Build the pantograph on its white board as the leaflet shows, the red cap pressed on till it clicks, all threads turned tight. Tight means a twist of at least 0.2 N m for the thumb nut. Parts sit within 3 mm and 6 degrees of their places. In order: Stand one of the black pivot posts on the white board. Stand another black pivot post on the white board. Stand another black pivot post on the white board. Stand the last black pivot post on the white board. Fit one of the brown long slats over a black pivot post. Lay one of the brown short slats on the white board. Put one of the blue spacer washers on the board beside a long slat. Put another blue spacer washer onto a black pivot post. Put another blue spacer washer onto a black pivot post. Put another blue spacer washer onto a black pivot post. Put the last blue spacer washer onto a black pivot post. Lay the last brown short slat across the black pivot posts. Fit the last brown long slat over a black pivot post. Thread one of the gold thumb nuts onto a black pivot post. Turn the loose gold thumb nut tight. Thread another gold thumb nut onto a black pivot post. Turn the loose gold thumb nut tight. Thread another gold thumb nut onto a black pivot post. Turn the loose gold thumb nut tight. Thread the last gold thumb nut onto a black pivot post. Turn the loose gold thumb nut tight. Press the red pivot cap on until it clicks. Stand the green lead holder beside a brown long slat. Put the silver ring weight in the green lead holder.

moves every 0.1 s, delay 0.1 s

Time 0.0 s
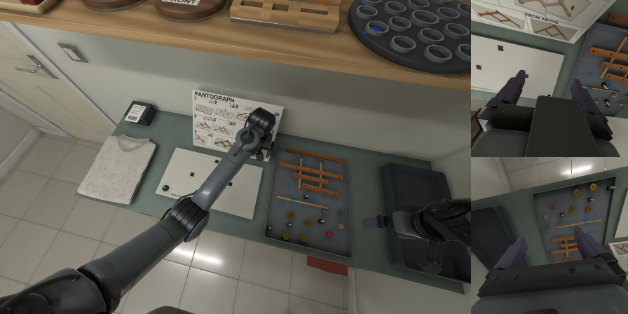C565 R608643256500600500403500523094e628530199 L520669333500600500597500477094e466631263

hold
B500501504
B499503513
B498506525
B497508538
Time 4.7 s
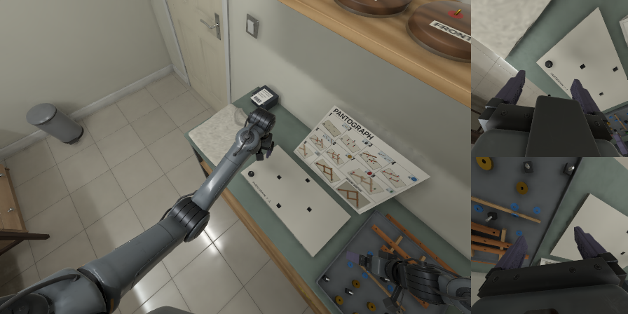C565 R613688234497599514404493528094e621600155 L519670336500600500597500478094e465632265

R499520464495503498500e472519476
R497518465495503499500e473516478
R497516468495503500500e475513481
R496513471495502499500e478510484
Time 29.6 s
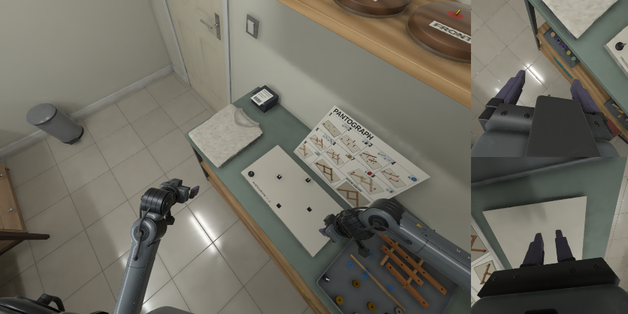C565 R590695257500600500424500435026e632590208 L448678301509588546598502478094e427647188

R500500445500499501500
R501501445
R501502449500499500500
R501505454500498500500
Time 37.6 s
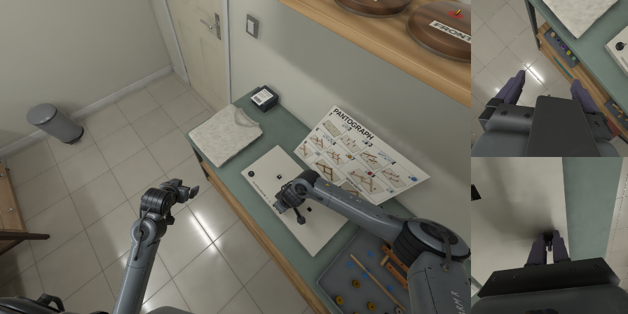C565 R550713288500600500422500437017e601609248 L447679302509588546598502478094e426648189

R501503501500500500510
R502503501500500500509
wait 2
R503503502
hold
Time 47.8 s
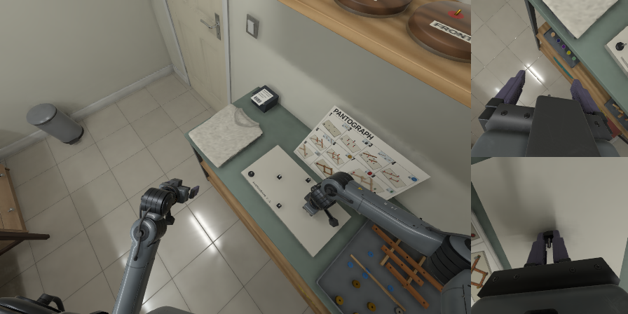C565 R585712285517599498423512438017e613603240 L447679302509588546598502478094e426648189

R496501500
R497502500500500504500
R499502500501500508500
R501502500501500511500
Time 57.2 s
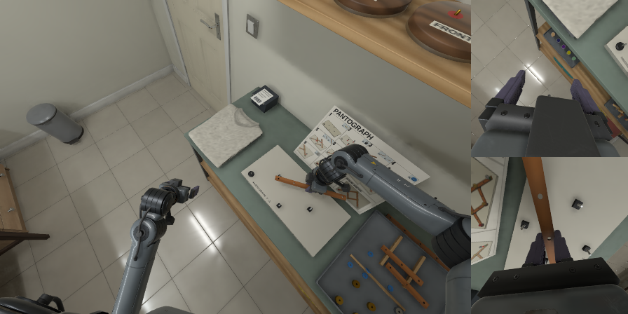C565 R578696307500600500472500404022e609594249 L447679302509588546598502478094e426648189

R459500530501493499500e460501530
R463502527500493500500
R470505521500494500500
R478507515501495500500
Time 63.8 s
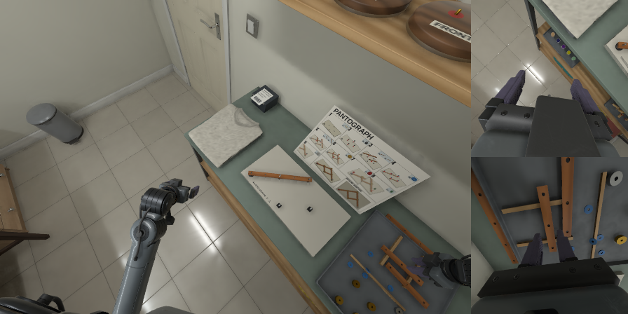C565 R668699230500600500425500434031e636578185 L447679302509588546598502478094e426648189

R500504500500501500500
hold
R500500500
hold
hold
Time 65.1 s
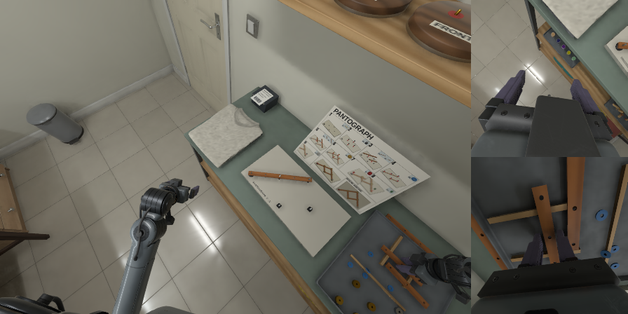C565 R668712230500600500424500436031e635585193 L447679302509588546598502478094e426648189

R500501500
R499500500500500500470
hold
hold
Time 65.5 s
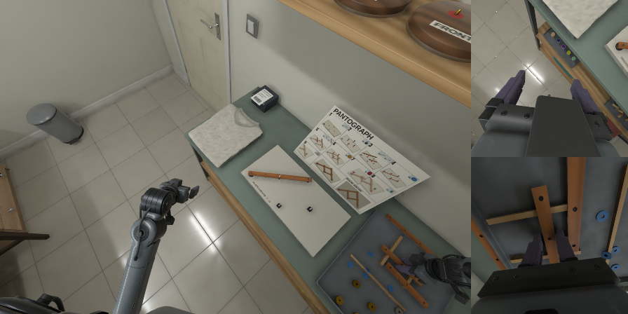C565 R668713230500600500424500436031e635585193 L447679302509588546598502478094e426648189

hold
hold
hold
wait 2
R500490500
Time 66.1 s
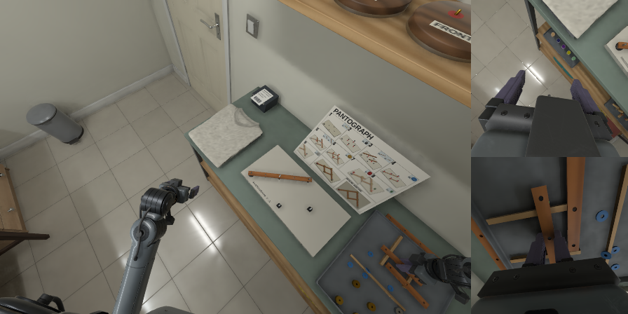C565 R668713230500600500424500436022e635585193 L447679302509588546598502478094e426648189

R500478500
R497467502500496500500
R489463506500492501500
R474471515500491500500
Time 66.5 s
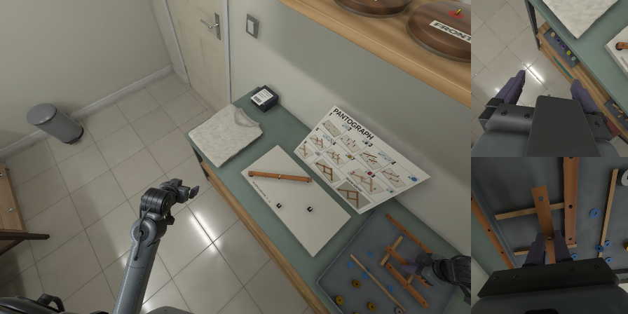C565 R667704230500600500425500434022e636580188 L447679302509588546598502478094e427648189

R460483523500491500500
R452492527499491501500
R452498527499491501500
R453500527500491500500
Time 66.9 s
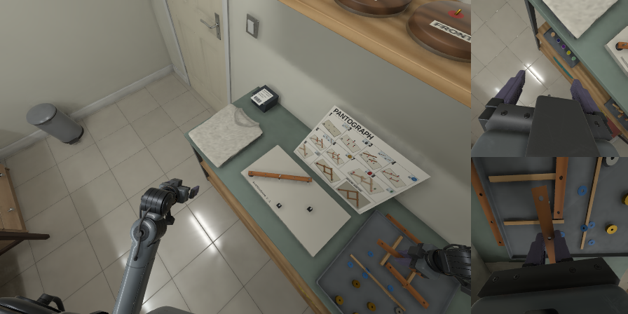C565 R652695239500600500435500424022e636576185 L447679302509588546598502478094e426648189

R452500527500492500500
R452500527500491501500
R452500527500491501500
R452500527500491500500e498508528
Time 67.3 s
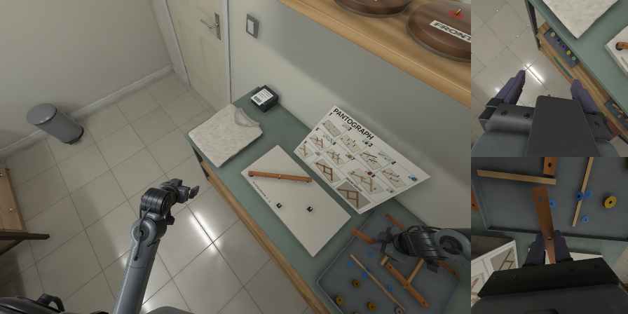C565 R631695251500600500446500416022e636580192 L447679302509588546598502478094e426648189

R452501527500491500500
R453500528500491500500
R453500527500491500500
R453500527500491500500
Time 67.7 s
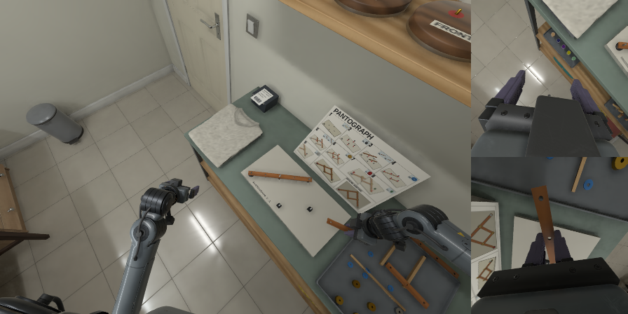C565 R609694263500600500458500409022e634584206 L447679302509588546598502478094e426648189

R452500527500491500500
R452500527500492500500e483510541
R453500526500492500500e480509542
R456501525500491500500e478509539
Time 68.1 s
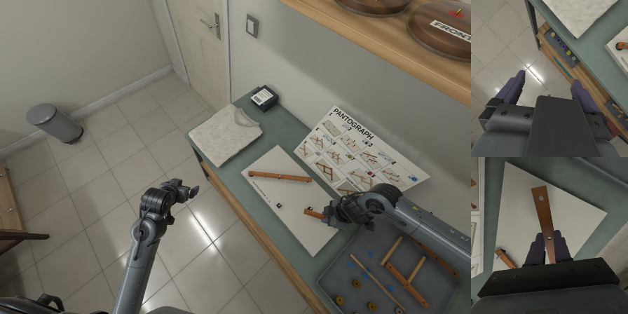C565 R588695274500600500471500404022e628590223 L447679302509588546598502478094e426648189

R460503522500491500500
R467504519500492500500
R475506514500493500500
R486507508500495500500
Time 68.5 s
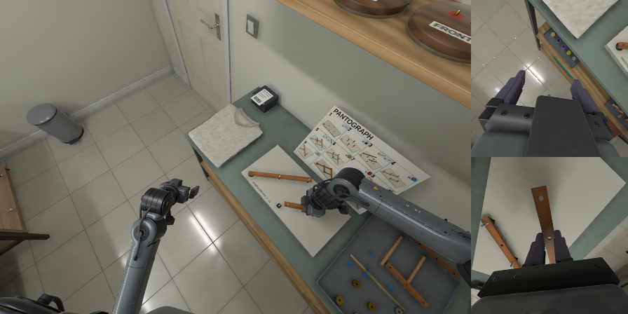C565 R572695282500600500483500401022e619594237 L448678301509588546598502478094e427647188

R494507503500497500500
hold
hold
R500500500
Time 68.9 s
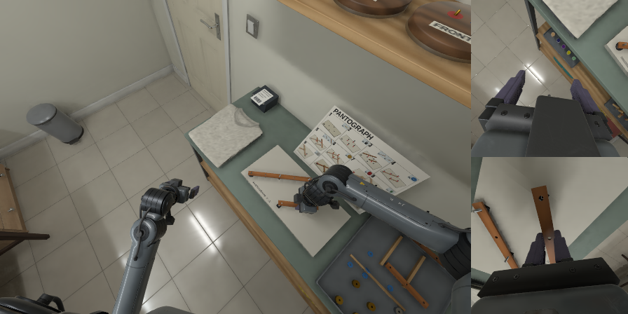C565 R568697285500600500488500401022e615595240 L448678301509588546598502478094e427647188

hold
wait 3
R500509500
R500516500
R500515499
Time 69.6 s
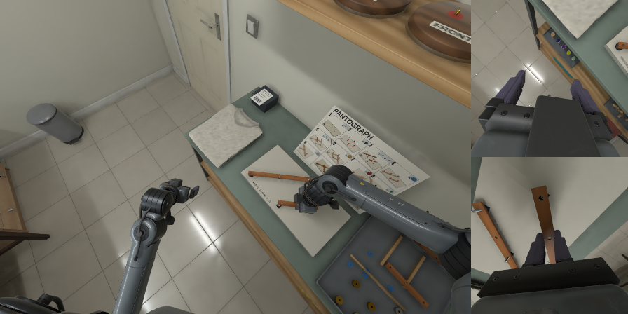C565 R568699285500600500488500401022e615596240 L448678301509588546598502478094e427647188

R501509500
R500506501
R500506500
R500509500
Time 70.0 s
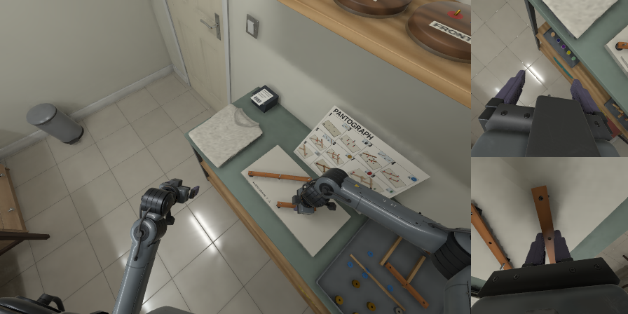C565 R568704285500600500488500401022e614599240 L448678301509588546598502478094e427647188

R500512500
R500512500
R500510500
R500506500
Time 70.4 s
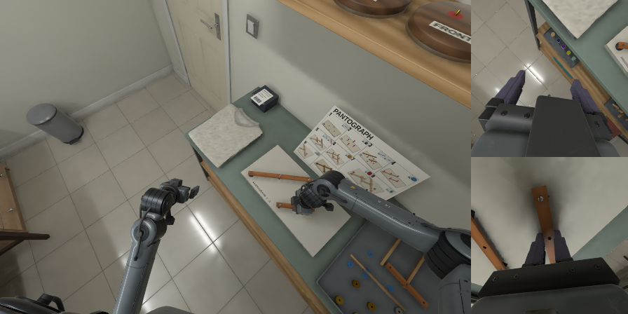C565 R568709285500600500488500401022e612601240 L448678301509588546598502478094e427647188

hold
hold
R500501500500500500510
R500501500500500500509
hold
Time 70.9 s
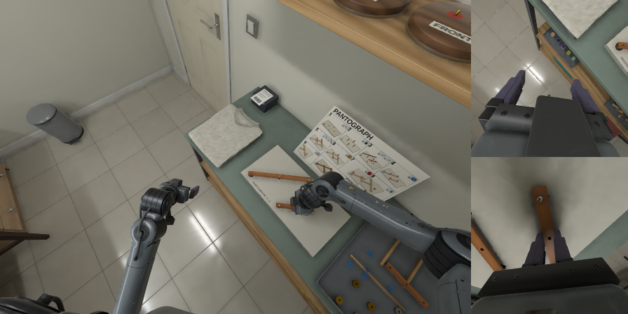C565 R568710285500600500488500401022e612602241 L448678301509588546598502478094e427647188

hold
hold
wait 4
R500490500
R501478499500499500500
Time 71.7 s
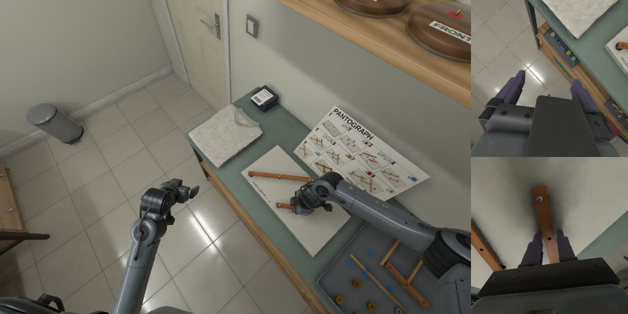C565 R568710285500600500488500401031e612602241 L448678301509588546598502478094e427647188

R505469496500496500500e514481495
R510466489500494500500e518478490
R520474477500493500500e524481477
R529486466500492500500e528484465
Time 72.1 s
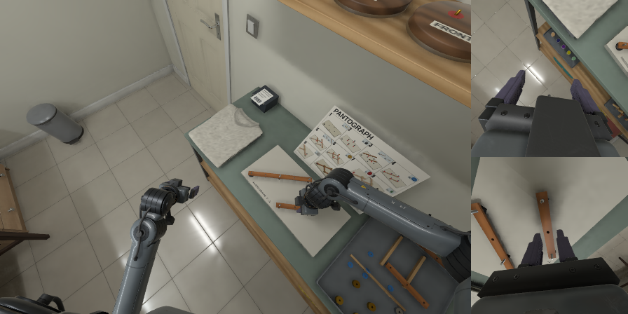C565 R569699284500600500494500400031e617596240 L447679302509588546598502478094e427648189

R534494460499492500500
R535498460499493500500
R535500461500493501500
R535501460500492500500
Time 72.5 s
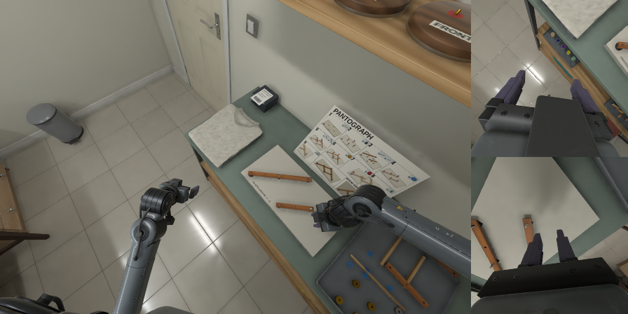C565 R583694268500600500505500400031e628589223 L447679302509588546598502478094e427648189

R535501460500492500500
R534501461500493500500
R535500461500493500500
R534500461500493500500
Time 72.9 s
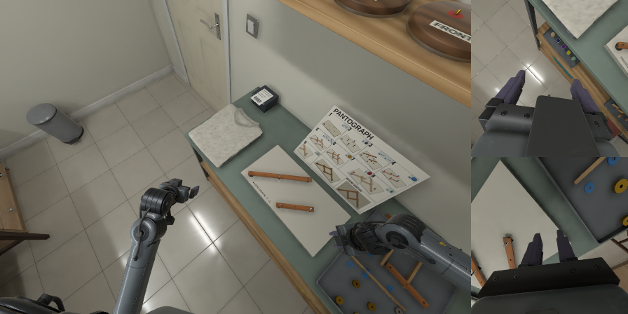C565 R598695251500600500517500401031e635583202 L447679302509588546598502478094e427648189

R532503462500493500500
R530505466500493500500
R523509474500493500500
R516512483500494500500
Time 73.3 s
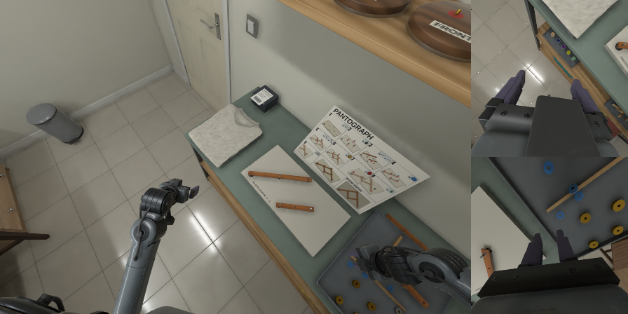C565 R613696234500600500528500404031e636577184 L447679302509588546598502478094e427648189

R508511491500496500500
R503508496500498500500
R501504499500499500500
hold
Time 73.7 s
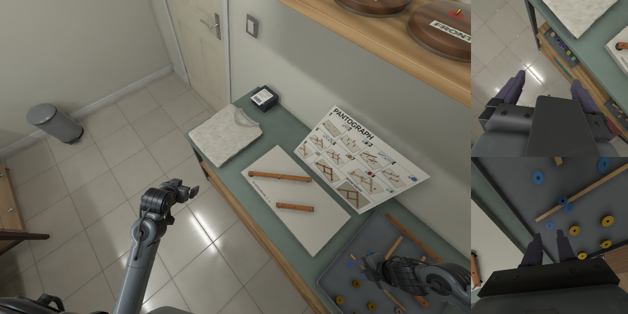C565 R617700229500600500534500406031e636576181 L447679302509588546598502478094e426648189

R500500501
hold
hold
hold
R500507500500498500500
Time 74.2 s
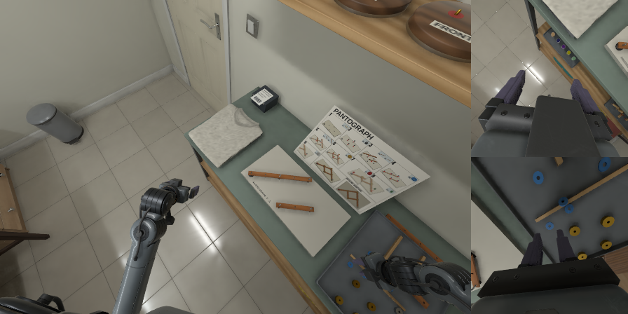C565 R617701229500600500535500406031e636576182 L447679302509588546598502478094e426648189

R500515500500496500500
R500518500500495500500
R500519500500496500500
R500519500500498500500
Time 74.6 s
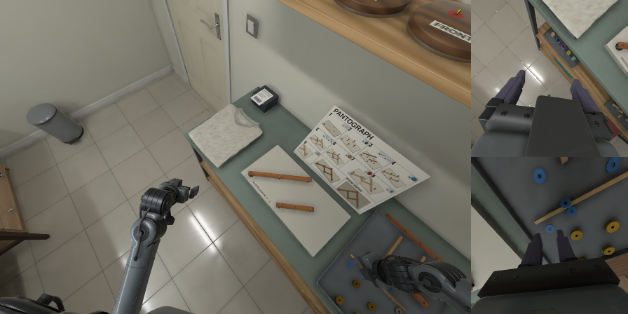C565 R617706229500600500539500408031e636579185 L447679302509588546598502478094e426648189

R500519500
R500516500
R500511500e500503509
R500506500
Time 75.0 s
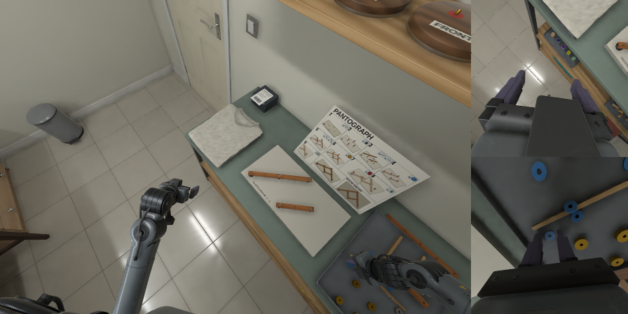C565 R617714229500600500541500409031e635583189 L447679302509588546598502478094e426648189

R501503501
hold
hold
hold
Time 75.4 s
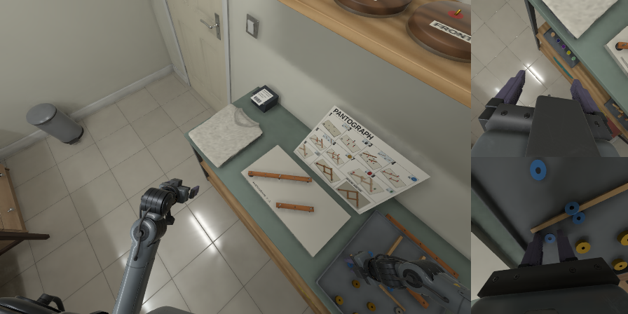C565 R618716230500600500541500409031e635584191 L447679302509588546598502478094e426648189

R500500500500500500497
R500500500500500500496
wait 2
R500500500500500500497
hold
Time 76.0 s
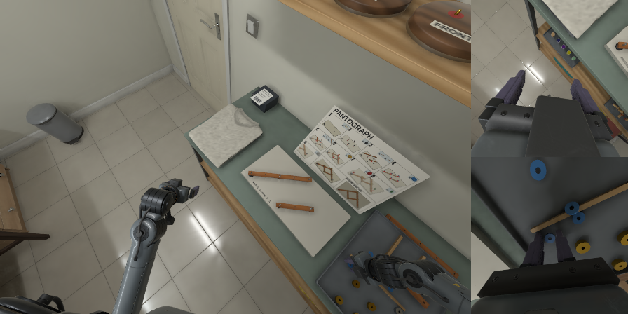C565 R618716230500600500541500409023e635584191 L447679302509588546598502478094e426648189

R500500500500500500497
hold
R499500500500500500497
hold
R500500500
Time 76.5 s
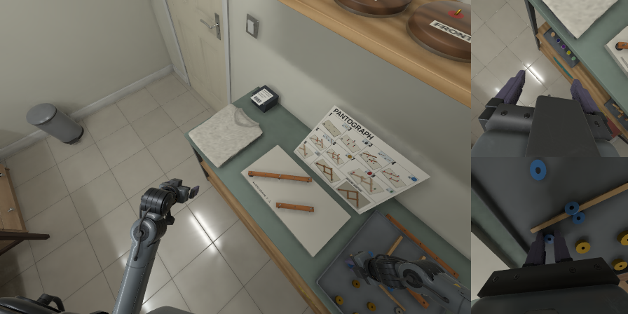C565 R617716230500600500541500409021e635584191 L447679302509588546598502478094e426648189

R501500500500500500496
R501500500500500500508
R500500500
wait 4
R500498500
R500490500
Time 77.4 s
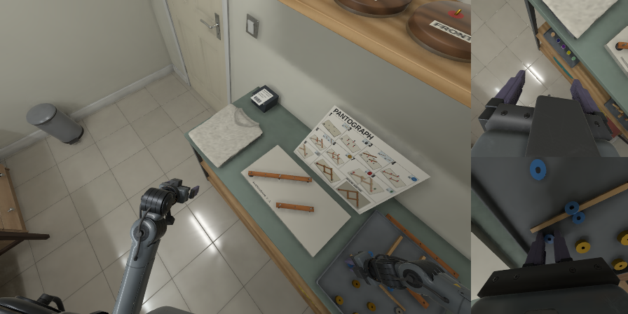C565 R617716229500600500541500409021e635584191 L447679302509588546598502478094e426648189

R500480500
R500468500
R497462503500501500500
R486465514500502500500
